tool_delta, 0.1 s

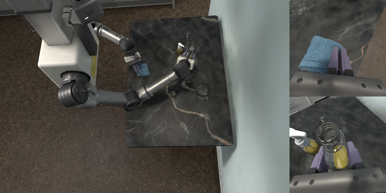R 114 1371 822, 31 50 80, 93 0 -36, 43. L -207 1436 782, 28 65 -71, -93 0 -37, 4. Base. Camera 1464, -10 92 38, 99 11 0

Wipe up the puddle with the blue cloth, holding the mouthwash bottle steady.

R500500500500500500496 L495498497499500499496 B500500500
